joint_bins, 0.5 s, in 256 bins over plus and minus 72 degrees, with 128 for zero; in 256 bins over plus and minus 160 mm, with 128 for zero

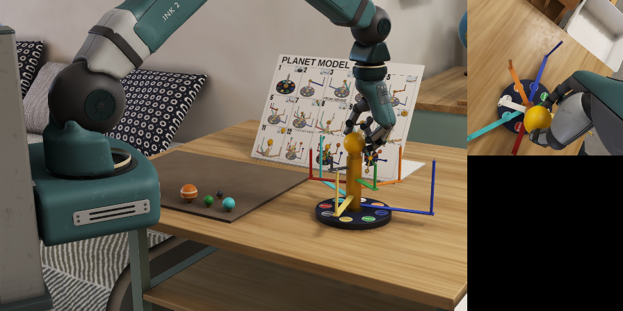R joints -7 42 81 56 77, 633 111 991, -20 57 -80, 28 -75 -60, 22, tips 11 21 124, 15 72 125, 7 45 63. Torso joints 677. Base. Camera -168 -1032 1372, 40 87 -29, 91 -42 -3

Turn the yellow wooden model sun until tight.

127 124 135 125 166 18 129 128 128 128 129 129 128 128 128 128 128 128 128
